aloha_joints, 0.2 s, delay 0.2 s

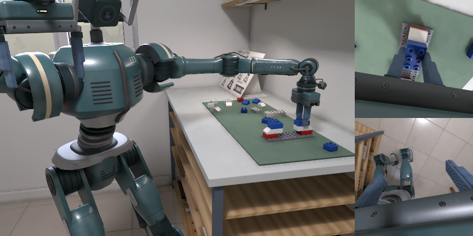R joints -7 129 41 110 -41 100 -138, 315 -273 1194, 0 0 -100, 0 -100 0, 110. L joints 79 70 -77 58 -95 92 42, 462 594 907, -1 -1 -100, 81 -58 0, 31. Torso joints 355. Base. Camera 827 -465 1266, -67 68 -31, 72 69 -4
[1.386, 1.217, -1.338, 1.014, -1.650, 1.598, 0.740, 0.28, -0.117, 2.259, 0.724, 1.925, -0.723, 1.746, -2.402, 1.00, 0.355, 0.000, 0.000, 0.000]

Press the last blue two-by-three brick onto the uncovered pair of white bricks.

[1.386, 1.218, -1.340, 1.023, -1.657, 1.597, 0.747, 0.39, -0.117, 2.259, 0.724, 1.926, -0.724, 1.746, -2.402, 1.00, 0.356, 0.000, 0.000, 0.000]
